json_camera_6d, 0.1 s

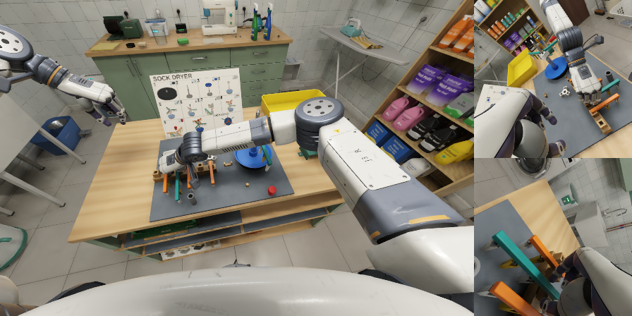R -236 52 624, -9 27 96, -98 16 -13, 15, tips 15 26 124, 15 68 126, 6 43 74, -10 40 66, -21 39 59. L -381 -113 492, 0 62 78, -98 16 -12, 14, tips 15 -26 124, 15 -68 126, 6 -43 74, -10 -40 66, -21 -39 59. Camera 594, 0 -63 -78
{"right": {"position": [-0.236, 0.052, 0.624], "rotation": [0.188, 0.950, -0.249, -0.978, 0.159, -0.134], "gripper": 0.015, "thumb": [0.015, 0.026, 0.124], "index": [0.015, 0.068, 0.126], "middle": [0.006, 0.043, 0.074], "ring": [-0.010, 0.040, 0.066], "little": [-0.021, 0.039, 0.059]}, "left": {"position": [-0.381, -0.113, 0.492], "rotation": [0.203, 0.768, -0.608, -0.979, 0.161, -0.124], "gripper": 0.014, "thumb": [0.015, -0.026, 0.124], "index": [0.015, -0.068, 0.126], "middle": [0.006, -0.043, 0.074], "ring": [-0.010, -0.040, 0.066], "little": [-0.021, -0.039, 0.059]}}

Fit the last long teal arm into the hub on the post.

{"right": {"position": [-0.236, 0.052, 0.623], "rotation": [0.188, 0.950, -0.248, -0.978, 0.158, -0.134], "gripper": 0.015, "thumb": [0.015, 0.025, 0.124], "index": [0.015, 0.068, 0.126], "middle": [0.006, 0.044, 0.074], "ring": [-0.010, 0.040, 0.065], "little": [-0.021, 0.040, 0.059]}, "left": {"position": [-0.381, -0.113, 0.491], "rotation": [0.203, 0.768, -0.608, -0.979, 0.161, -0.124], "gripper": 0.014, "thumb": [0.015, -0.026, 0.124], "index": [0.015, -0.067, 0.126], "middle": [0.006, -0.044, 0.074], "ring": [-0.010, -0.040, 0.066], "little": [-0.021, -0.039, 0.059]}}
